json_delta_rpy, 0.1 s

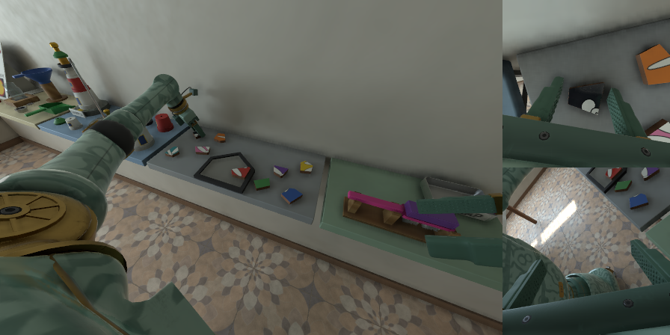R 434 -54 229, -19 80 -57, 92 -6 -39, 110. L 582 650 21, 37 -7 -93, -19 -98 0, 58. Camera 196 52 436, 57 46 -68, 62 -78 0

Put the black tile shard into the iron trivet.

{}
